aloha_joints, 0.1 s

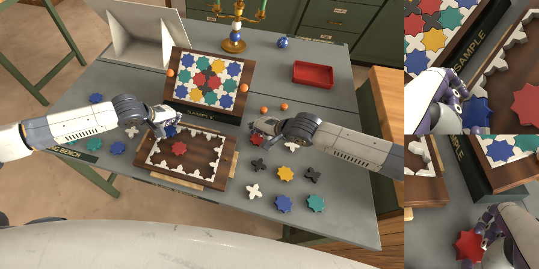R joints 55 47 -86 102 43 -40 32, 523 -135 4, 0 0 -100, 79 61 0, 25, tips 17 19 107, 17 74 108, 6 43 71, -10 41 63, -21 39 57. L joints 43 55 -70 109 43 -46 28, 505 189 24, 0 0 -100, -85 53 0, 29, tips 16 -17 107, 17 -77 108, 6 -44 68, -10 -41 61, -22 -40 55. Torso joints 753. Head 8 57. Camera 119 10 631, 53 8 -84, 15 -99 0
[0.758, 0.966, -1.229, 1.906, 0.743, -0.798, 0.496, 0.30, 0.016, -0.017, 0.107, 0.017, -0.077, 0.108, 0.006, -0.044, 0.068, -0.010, -0.041, 0.061, -0.022, -0.040, 0.055, 0.967, 0.825, -1.509, 1.783, 0.743, -0.701, 0.555, 0.26, 0.017, 0.019, 0.107, 0.017, 0.074, 0.108, 0.006, 0.043, 0.071, -0.010, 0.041, 0.063, -0.021, 0.039, 0.057, 0.753, 0.148, 1.000]

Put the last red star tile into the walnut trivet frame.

[0.769, 0.985, -1.223, 1.925, 0.766, -0.808, 0.489, 0.30, 0.016, -0.017, 0.106, 0.016, -0.077, 0.107, 0.006, -0.044, 0.074, -0.010, -0.041, 0.063, -0.021, -0.040, 0.057, 0.981, 0.832, -1.503, 1.808, 0.753, -0.723, 0.559, 0.11, 0.017, 0.037, 0.101, 0.019, 0.057, 0.101, 0.006, 0.043, 0.069, -0.010, 0.041, 0.060, -0.021, 0.040, 0.055, 0.753, 0.148, 1.000]
